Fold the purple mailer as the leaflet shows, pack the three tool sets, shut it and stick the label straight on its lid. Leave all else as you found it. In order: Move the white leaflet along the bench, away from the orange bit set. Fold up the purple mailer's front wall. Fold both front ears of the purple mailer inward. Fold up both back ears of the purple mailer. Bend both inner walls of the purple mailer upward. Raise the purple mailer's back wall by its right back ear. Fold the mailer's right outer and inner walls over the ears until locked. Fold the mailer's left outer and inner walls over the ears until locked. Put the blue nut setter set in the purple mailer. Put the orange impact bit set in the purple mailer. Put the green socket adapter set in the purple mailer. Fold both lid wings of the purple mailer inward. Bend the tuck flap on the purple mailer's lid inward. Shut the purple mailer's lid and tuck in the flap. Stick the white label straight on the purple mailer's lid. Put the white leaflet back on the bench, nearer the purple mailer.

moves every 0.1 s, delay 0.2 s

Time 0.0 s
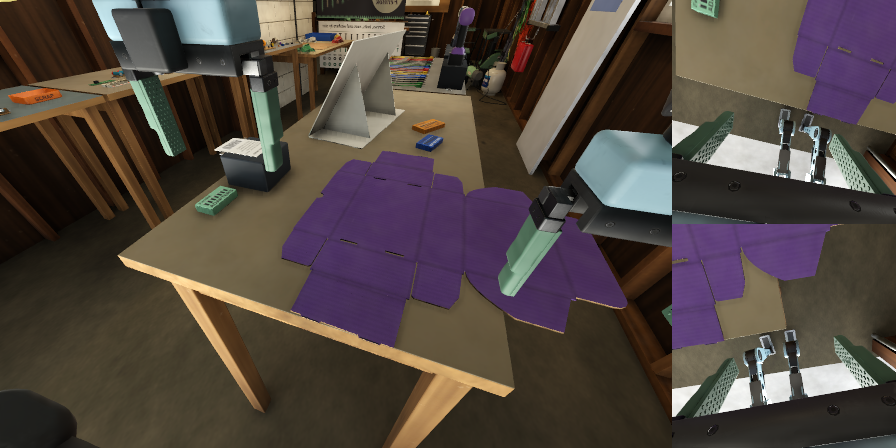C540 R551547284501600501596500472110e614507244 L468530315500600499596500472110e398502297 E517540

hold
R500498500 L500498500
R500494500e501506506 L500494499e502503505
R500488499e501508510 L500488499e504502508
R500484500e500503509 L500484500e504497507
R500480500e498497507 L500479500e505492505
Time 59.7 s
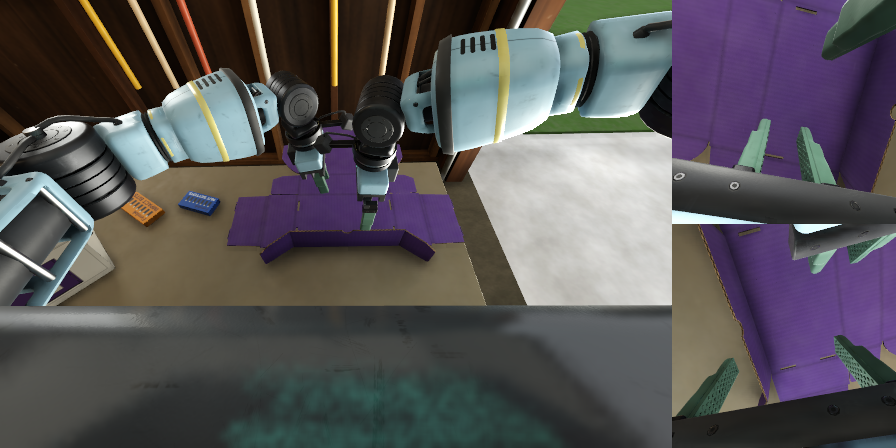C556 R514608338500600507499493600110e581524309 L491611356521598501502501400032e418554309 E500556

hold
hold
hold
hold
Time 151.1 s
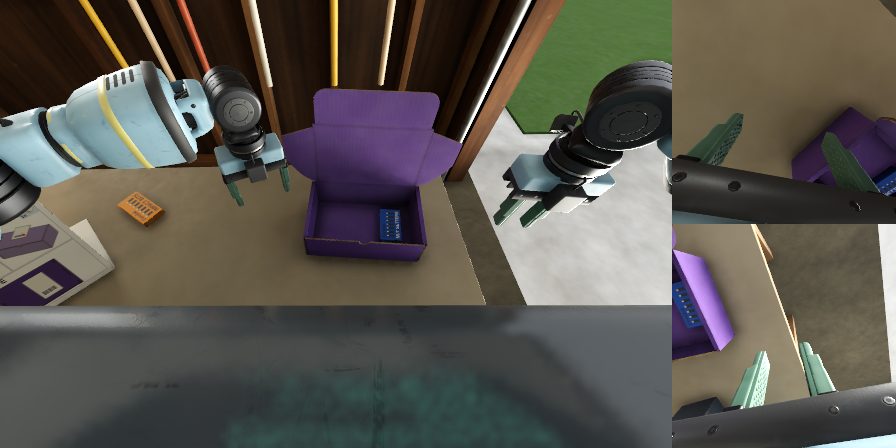C556 R576595318499600500600501493036e636540269 L457607344500600500590500543091e396550301 E500556

L445500506500489500500e471498478
L445499506500489500500e474497478
L445500505500489500500e477497479
L445501505500489501500
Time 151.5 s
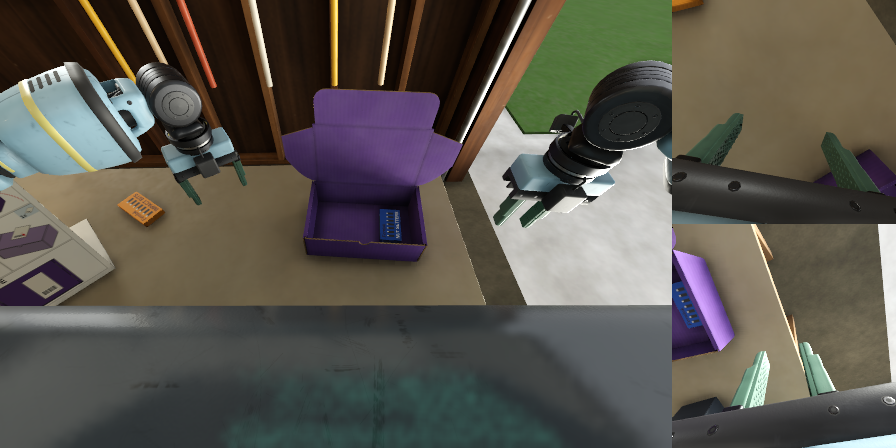C556 R576595318499600500600501493036e636540269 L433607346500600500582500557091e382549292 E500556

L444501505500490501500
L445500505500490500500
L445500505500489500500
L446500505500489501500
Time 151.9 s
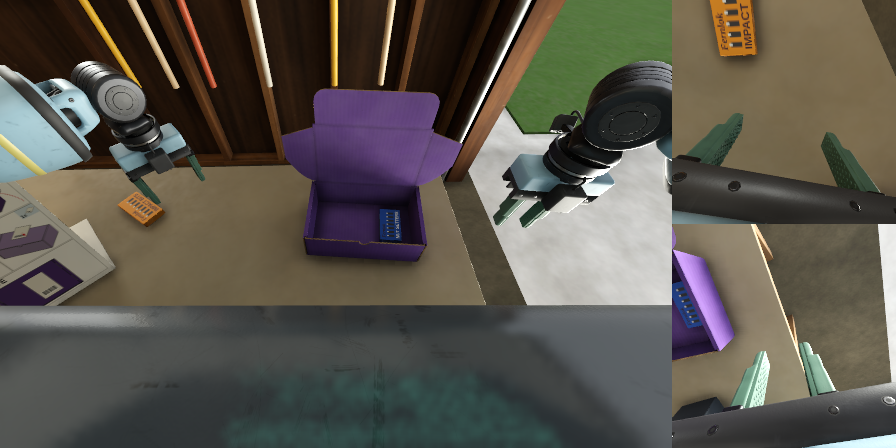C556 R576595318499600500600501493036e636540269 L413607348500600500573500568091e373549283 E500556

L445500506500489501500e492496490
L445500505500489500500e494496493
L448500505500490500500e496498495
L468500503500494501500
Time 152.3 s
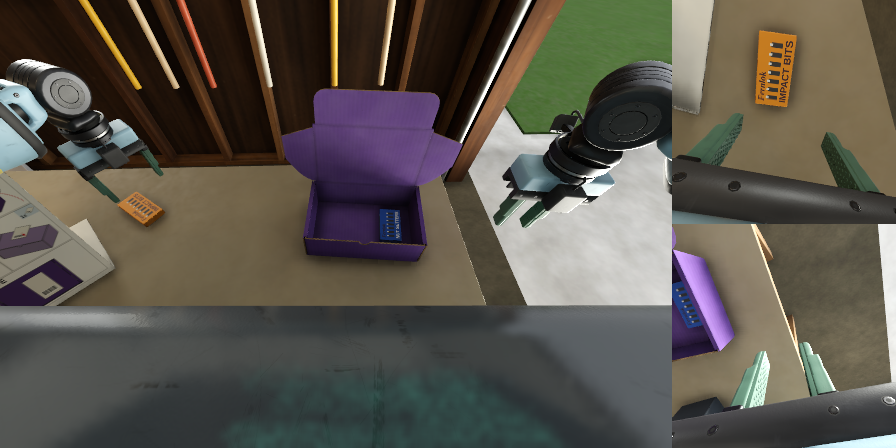C556 R576595318499600500600501493036e636540268 L386607351500600499560500580091e368548277 E500556

L490500501500498501500
hold
hold
hold
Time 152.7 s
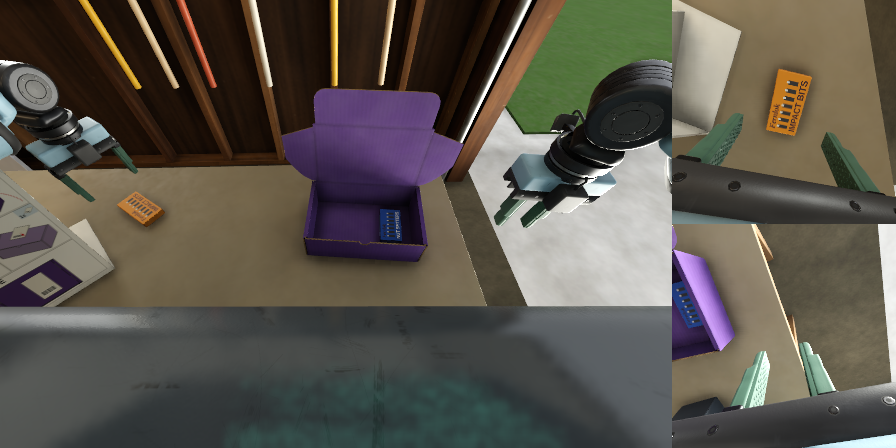C556 R576595317499600500600501493036e636540268 L375607351500600499553500585091e367547275 E500556

hold
L503523501
L506543501
L505547500
L503539500
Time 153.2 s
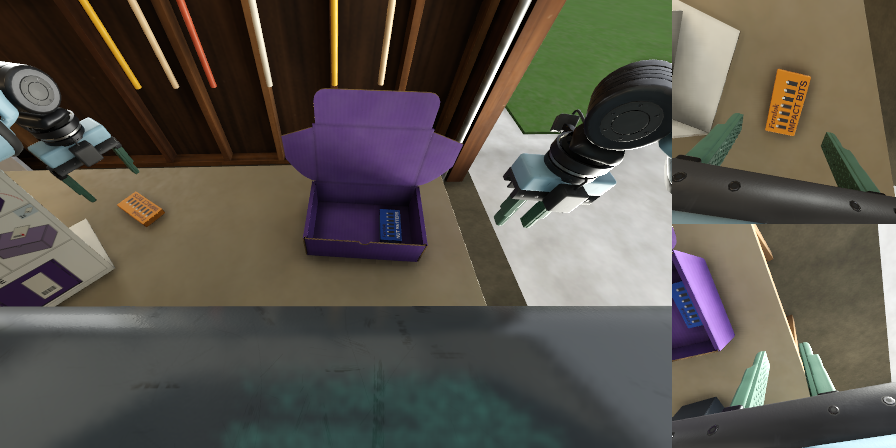C556 R576595318499600500600501493036e636540268 L375610352500600500553500585091e367548276 E500556

L501533500
L501528500
L500516500
L500505500
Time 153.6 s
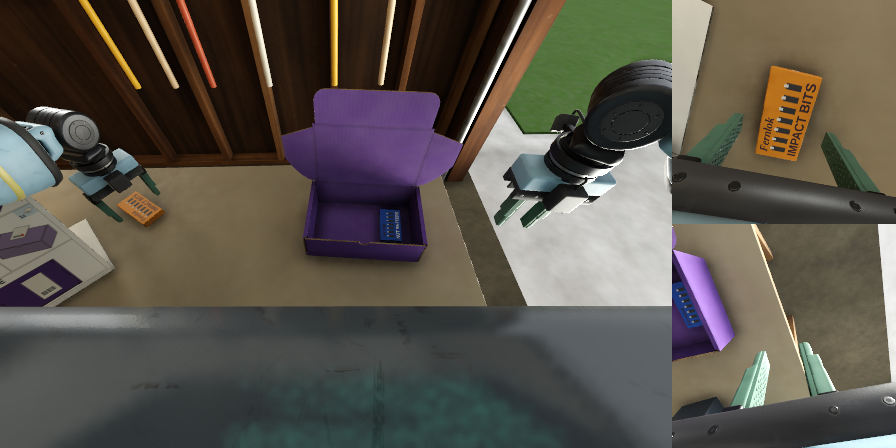C556 R576595317499600500600501493036e636540268 L377628352500600499553501585091e370556277 E500556

hold
hold
L500500500500500500492
hold
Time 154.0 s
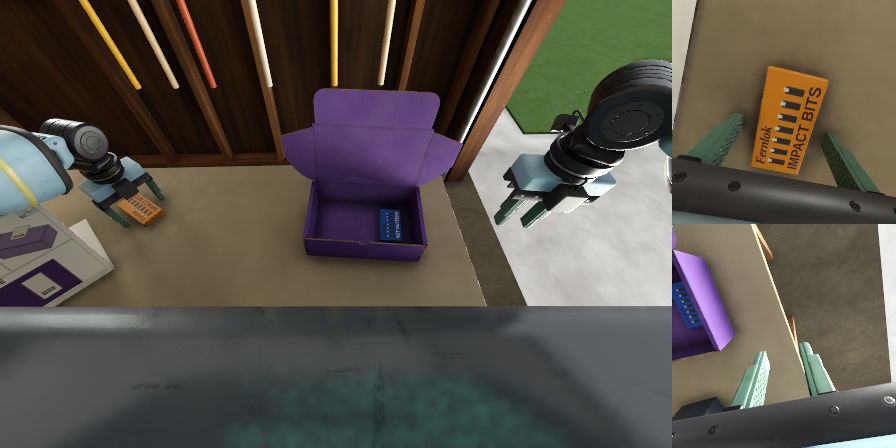C556 R576595318499600500600501493036e636540268 L377632352500600499553500585091e371557278 E500556

L500500500500500500492
hold
L500500500500500500492
hold
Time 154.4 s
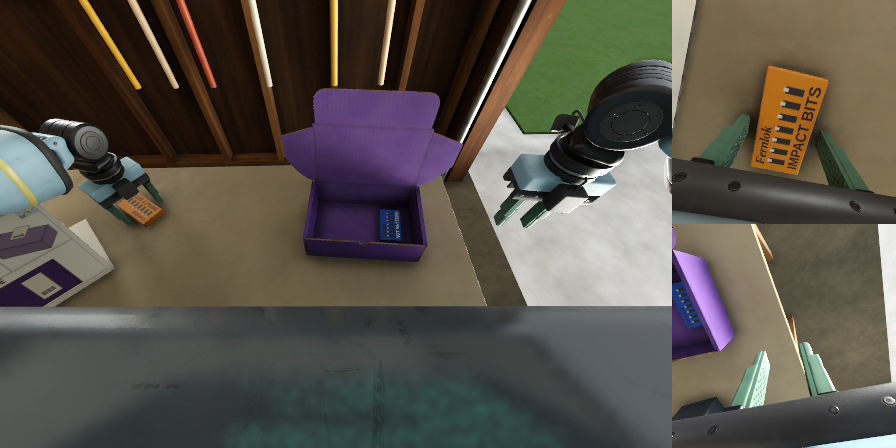C556 R576595318499600500600501493036e636540268 L377632352500600499553500585076e371557278 E500556

L500500500500500500492
hold
L500500500500500500492
hold
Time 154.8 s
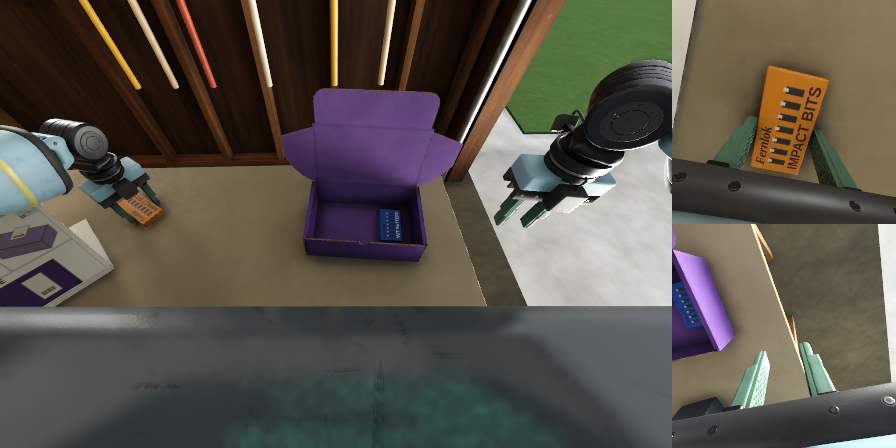C556 R576595317499600500600501493036e636540268 L377632352500600499553500585060e371557278 E500556

L500500500500500500492
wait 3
L500476500e496487498
L501453500e492478494
L503441500501499500500e492476494
